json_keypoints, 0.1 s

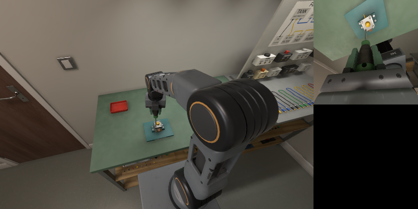R 410 46 232, 0 0 -100, -27 -96 0, 31. Base. Head -15 47. Camera 17 146 715, 66 -18 -73, -26 -97 0
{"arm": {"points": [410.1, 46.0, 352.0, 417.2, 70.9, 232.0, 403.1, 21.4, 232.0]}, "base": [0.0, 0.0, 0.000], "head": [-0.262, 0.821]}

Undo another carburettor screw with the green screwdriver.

{"arm": {"points": [409.9, 45.2, 349.0, 403.9, 66.3, 229.0, 414.9, 24.5, 228.9]}}
